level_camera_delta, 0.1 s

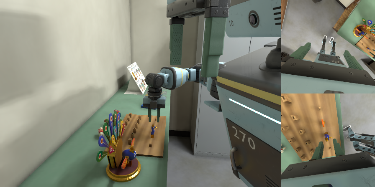R 66 408 898, 0 100 -1, 99 0 -16, 32. L 79 39 306, 0 100 0, -20 0 98, 110. Base. Camera 525, 0 28 96, 100 1 0

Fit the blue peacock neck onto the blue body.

R497509500500500500500 L500500500
